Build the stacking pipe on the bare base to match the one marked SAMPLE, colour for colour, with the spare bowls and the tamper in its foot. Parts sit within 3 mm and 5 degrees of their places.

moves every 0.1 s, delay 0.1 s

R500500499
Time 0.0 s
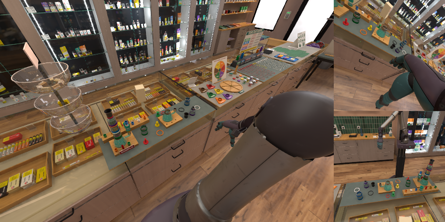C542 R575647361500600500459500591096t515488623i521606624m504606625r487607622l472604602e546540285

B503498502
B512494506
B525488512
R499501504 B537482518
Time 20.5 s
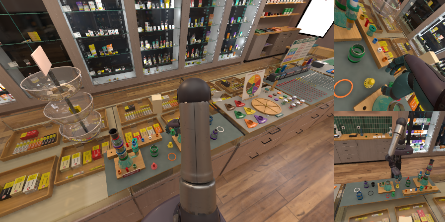C542 R506683395499600501412499548036t515521624i524572625m506573625r490540566l478539559e518560333

R469506515500476499500
R469507516500476500500
R468509517500476500500
R466510518500476500500
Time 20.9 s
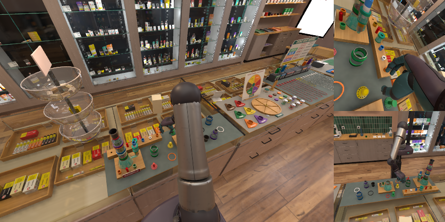C542 R496685400500600500402500522036t515521624i524572625m506573625r490540566l478539559e514567339

R465512519500476500500
R464515519500477500500
R469517517501480500500
R477517512501485500500
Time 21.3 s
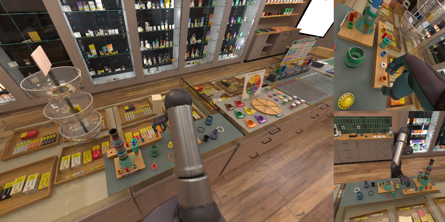C542 R484690406500600500400500495036t515521624i524572625m506573625r490540566l478539559e508578346

R487514507501491500500
R494508503500495500500
hold
hold
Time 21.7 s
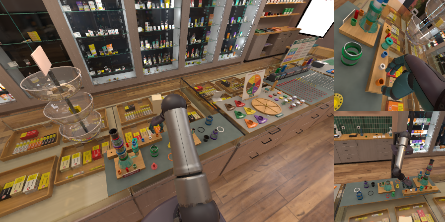C542 R479694409500600500401500483036t515521624i524572625m506573625r490540566l478539559e505586349

hold
hold
R501505499
R501511500501501500500
R501517500
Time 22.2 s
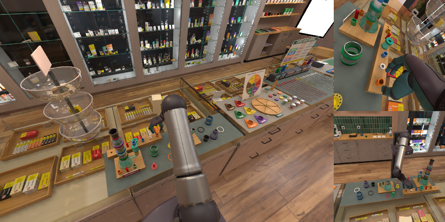C542 R479695409500600500401500483036t515521624i524572625m506573625r490540566l478539559e505586350

R501521500
R501522500
R501522499t500505500i500495500m500495500
R501517499
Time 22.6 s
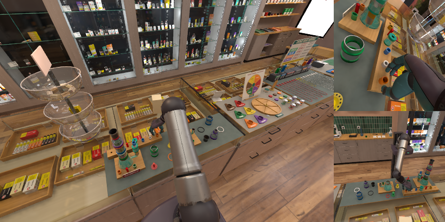C542 R480702410500600500401500484036t515521624i524572625m506573625r490540566l478539559e505591352

R501512499t500505500m500495500
R500506499t500504500i500495500m500495500
Rt500504500i500495500m500495500
Rt500504500i500495500m500495500
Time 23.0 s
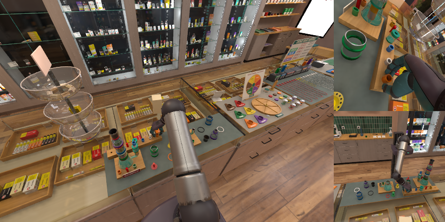C542 R480706410500600501401500484024t515527624i524566625m506566625r490540566l478539559e505594353

Rt500504500i500495500m500495500
Rt500504500i500495500m500495500
Rt500499500i500499500m500495500
Rt501504499i499498499m500499499
